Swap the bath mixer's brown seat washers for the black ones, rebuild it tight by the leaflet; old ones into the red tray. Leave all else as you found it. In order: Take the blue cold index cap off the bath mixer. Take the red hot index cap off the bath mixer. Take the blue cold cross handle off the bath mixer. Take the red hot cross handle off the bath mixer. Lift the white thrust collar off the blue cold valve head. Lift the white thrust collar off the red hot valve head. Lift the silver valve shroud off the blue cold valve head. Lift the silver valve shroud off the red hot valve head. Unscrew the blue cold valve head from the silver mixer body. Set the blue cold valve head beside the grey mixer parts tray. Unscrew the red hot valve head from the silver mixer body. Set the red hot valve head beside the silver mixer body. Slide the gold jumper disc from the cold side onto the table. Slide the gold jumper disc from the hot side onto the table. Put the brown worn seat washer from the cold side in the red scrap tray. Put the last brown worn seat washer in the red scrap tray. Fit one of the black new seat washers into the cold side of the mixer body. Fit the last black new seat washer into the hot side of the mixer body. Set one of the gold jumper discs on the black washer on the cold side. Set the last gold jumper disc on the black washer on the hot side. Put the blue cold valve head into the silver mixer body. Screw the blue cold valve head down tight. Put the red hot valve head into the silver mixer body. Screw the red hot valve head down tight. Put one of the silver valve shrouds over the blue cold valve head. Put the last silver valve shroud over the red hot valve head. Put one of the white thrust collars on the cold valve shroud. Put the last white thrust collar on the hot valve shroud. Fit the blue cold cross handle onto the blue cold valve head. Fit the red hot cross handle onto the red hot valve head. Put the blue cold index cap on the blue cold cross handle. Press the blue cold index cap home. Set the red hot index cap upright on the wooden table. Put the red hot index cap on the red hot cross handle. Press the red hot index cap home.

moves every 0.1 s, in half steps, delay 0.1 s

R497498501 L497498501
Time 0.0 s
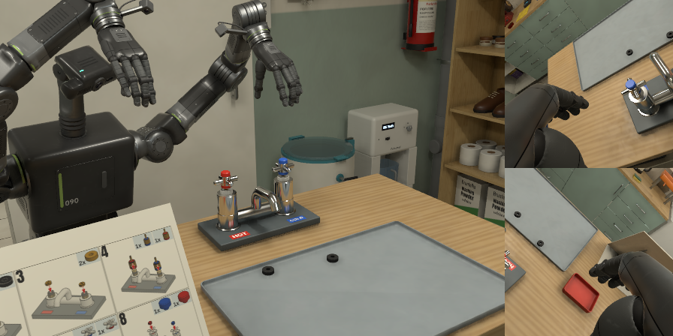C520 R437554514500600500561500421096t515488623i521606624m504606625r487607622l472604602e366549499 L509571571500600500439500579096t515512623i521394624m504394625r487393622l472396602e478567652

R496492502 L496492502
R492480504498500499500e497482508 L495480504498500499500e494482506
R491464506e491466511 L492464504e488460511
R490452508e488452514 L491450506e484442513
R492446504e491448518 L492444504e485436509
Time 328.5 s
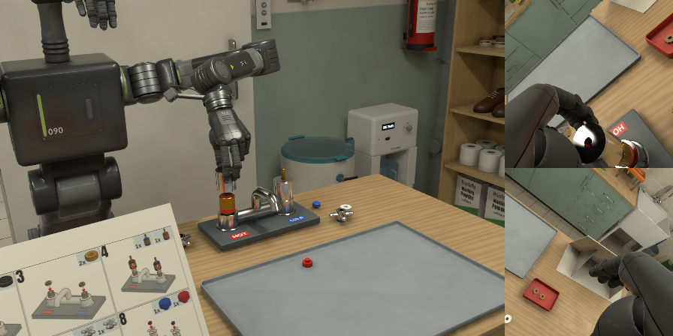C520 R429516500500600500546500411096t515488623i521606624m504606625r487607622l472604602e350507508 L481603518500600500460500592037t514480624i524428626m506429625r490457556l478458551e503552613

L497526501e502506501
L497516501e502506504
L496508502
hold
hold
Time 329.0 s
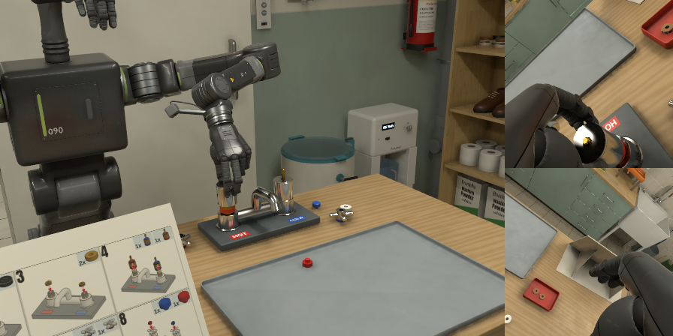C520 R429516500500600500546500411096t515488623i521606624m504606625r487607622l472604602e350507508 L481609518500600500460500592037t514480624i524428626m506429625r490457556l478458551e504554613

L497510501t502475494i499514496m500512496
L497522501t503473493i498515496m500513496
L497526501t503472493i498515496
L497520501t502478495i499512497m500510497
L497510501t501493499i500504499m500503499
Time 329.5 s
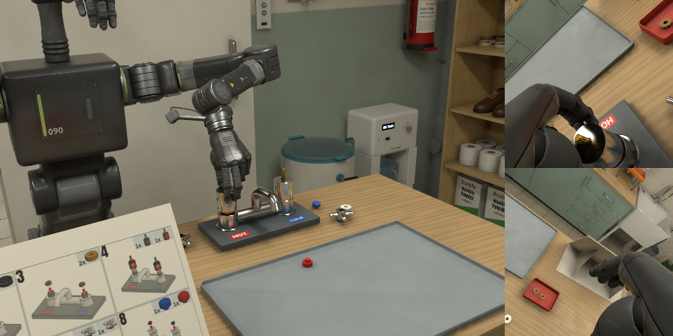C520 R429516500500600500546500411096t515488623i521606624m504606625r487607622l472604602e350507508 L481613518500600500460500592036t514480624i524428625m506429625r490457556l478458551e504555612

L497502501t500501500i500499500m500499500
Lt500501500i500498500m500498500
L497498501t500501500i500498500m500498500
L497484501t500502500i500498500m500498500
L499464502t500505500i500495500m500494500r500501501l500501501
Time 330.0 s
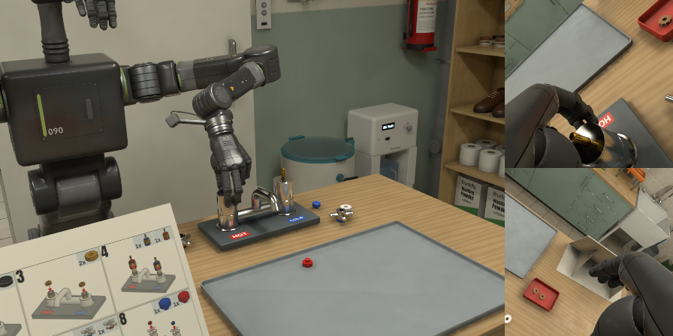C520 R429516500500600500546500411096t515488623i521606624m504606625r487607622l472604602e350507508 L481614518500600500460500592042t514483624i524426625m506426626r490457556l478458551e504556612

L508438505500498500500t501506500i500493500m500493500r500501502
L522426510500494500500t501504500r500502506l501502505
L549436520500488500500t501501500i499497500r500501504l501501504
L574462529500484500500r500501507e497502548
L596484536500478500500l500500502e497512555
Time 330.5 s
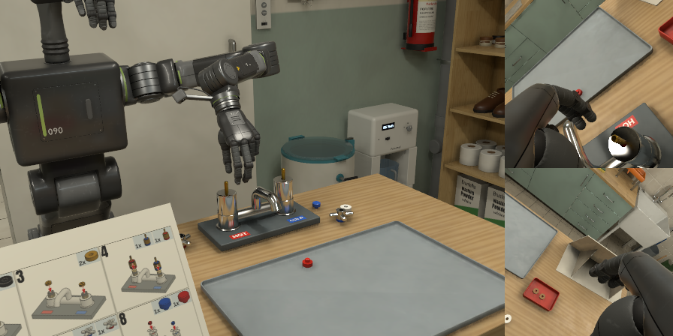C520 R428515500500600500546500411096t515488623i521606624m504606625r487607622l472604602e350507508 L488600521500600500455500589054t515488624i524419625m506419626r490459561l479460555e503553616

L603498539500476500500r500501503e496518550
L611504542500476500500r500500501l500500502e494520549
L610504541500476500500r500500501l500500502
L610504541501476498500
L608504540501476498500l500500502
